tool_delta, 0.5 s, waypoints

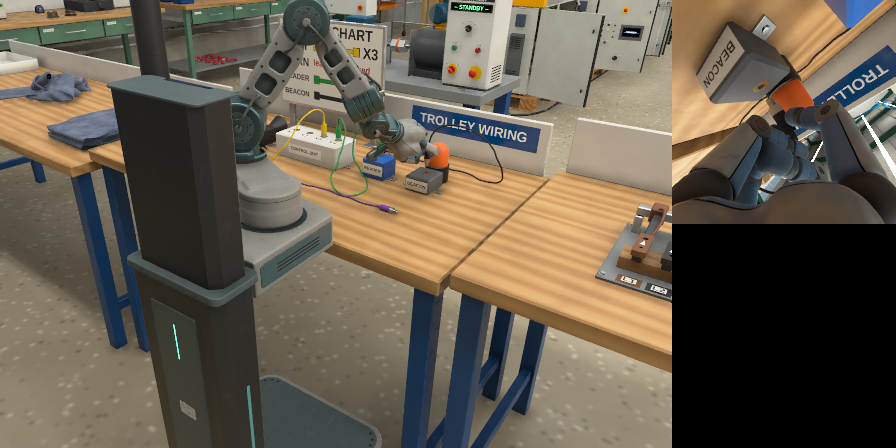R 247 511 1409, 62 52 59, 31 -85 43, 0, tips 0 22 127, 15 0 156, 0 -18 95, -14 0 156. Base. Camera 1468, 0 46 89, 100 0 0

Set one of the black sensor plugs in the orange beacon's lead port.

R499500500500500500500t500506493i480500488m500494502r520500488 B500500500
